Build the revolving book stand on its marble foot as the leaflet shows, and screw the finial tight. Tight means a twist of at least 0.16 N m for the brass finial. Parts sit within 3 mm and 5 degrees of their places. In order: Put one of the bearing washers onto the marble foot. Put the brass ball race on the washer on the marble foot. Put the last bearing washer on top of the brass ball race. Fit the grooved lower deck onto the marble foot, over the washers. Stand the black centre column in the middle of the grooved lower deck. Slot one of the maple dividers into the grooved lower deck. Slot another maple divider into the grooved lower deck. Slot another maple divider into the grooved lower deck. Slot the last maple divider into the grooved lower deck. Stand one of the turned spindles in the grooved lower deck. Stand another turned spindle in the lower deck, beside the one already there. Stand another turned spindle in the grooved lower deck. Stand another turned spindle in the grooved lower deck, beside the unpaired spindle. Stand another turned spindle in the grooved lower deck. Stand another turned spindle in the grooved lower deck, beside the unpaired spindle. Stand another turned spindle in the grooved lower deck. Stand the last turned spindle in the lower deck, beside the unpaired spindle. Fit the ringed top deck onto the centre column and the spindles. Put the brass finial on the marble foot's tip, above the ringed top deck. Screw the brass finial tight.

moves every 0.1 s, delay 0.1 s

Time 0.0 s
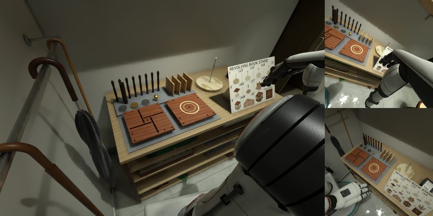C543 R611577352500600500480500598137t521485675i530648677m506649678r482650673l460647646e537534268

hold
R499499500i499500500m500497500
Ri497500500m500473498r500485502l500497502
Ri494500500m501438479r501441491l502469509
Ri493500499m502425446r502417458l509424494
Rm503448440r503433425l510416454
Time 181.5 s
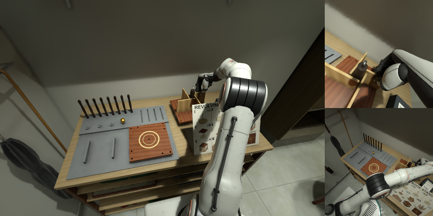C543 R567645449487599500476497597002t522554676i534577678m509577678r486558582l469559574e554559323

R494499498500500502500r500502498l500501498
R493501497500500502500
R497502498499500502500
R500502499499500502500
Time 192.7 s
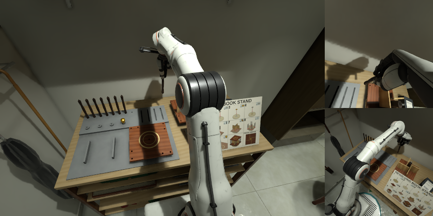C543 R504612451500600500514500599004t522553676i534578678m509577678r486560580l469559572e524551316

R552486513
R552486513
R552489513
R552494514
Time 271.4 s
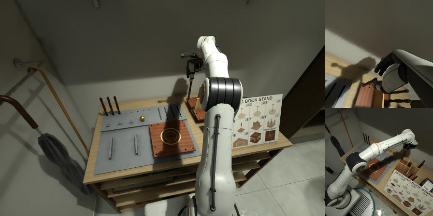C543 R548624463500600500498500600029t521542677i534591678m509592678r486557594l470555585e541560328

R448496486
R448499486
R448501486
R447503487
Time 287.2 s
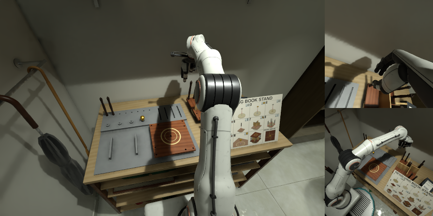C543 R535621459500600500506500600028t521542676i534591678m509591678r486557594l470555584e536555323

R448501486499496500500
R448502486499497500500
R447503487500497501500
R447503487500496501500
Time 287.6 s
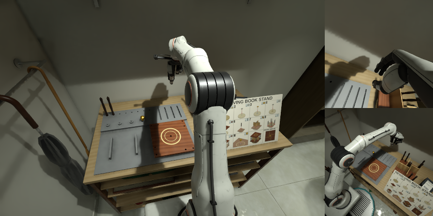C543 R512622453501600500501500600028t521542676i534591678m509591678r486557594l470555584e529551318

R448504487500496501500
R448506487500496500500
R448505488500496500500
R448505488499496501500
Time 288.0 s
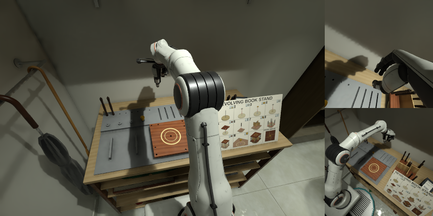C543 R489625448501600501496499600028t521542676i534591678m509591678r486557594l470555584e522550315

R448506488499496501500
R448506487500497501500
R448505487500497501500
R449505487500496501500
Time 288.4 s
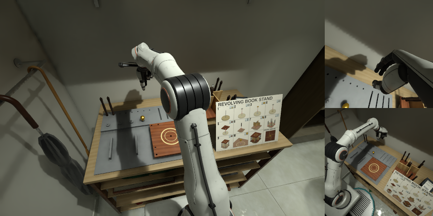C543 R466628443500600500491500600028t521542676i534591678m509591678r486557594l470555584e514552315

R449507488500496500500
R449505488501496500500
R449505487500497501500
R449504486500497501500
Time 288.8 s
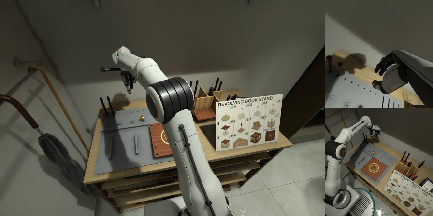C543 R443630438501600500485500599028t521542676i534591678m509591678r486557594l470555584e505556316

R450505486500497501500
R451504487500497501500
R454503488
R461502489501499501500
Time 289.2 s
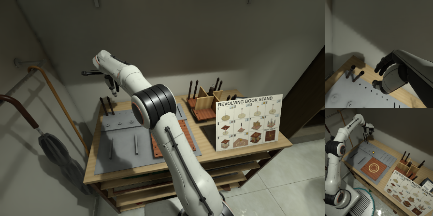C543 R421633432501600499481501598028t521542676i534591678m509591678r486557594l470555584e495562318

R472501491
R484500494
R494499498
hold
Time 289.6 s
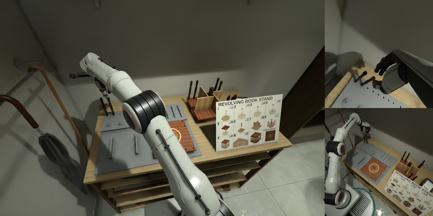C543 R410634429500600500481500598028t521542676i534591678m509591678r486557594l470555584e489568319

hold
R502499499
hold
hold
hold
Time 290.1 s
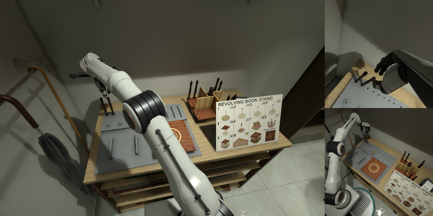C543 R410634429500600500481500598028t521542676i534591678m509591678r486557594l470555584e489568319

hold
hold
hold
R503499499
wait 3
R502506499
